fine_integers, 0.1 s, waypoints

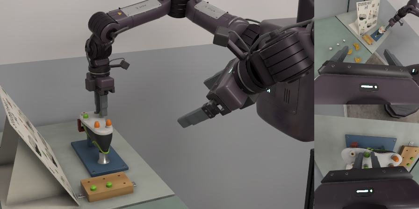R 508 -420 151, 0 0 -100, -22 98 0, 24. L 457 204 377, 36 -76 -55, -72 -60 36, 110. Base. Camera 808 945 656, -32 -89 -33, -94 34 -1
50783,-41985,15081,-3482,31216,-52,2438,45660,20431,37681,21614,-7707,8792,11000,0,0,0

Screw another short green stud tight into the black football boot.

50796,-41906,15057,-13693,28254,-35,2438,45640,20421,37662,21613,-7708,8801,11000,-3,-4,-1
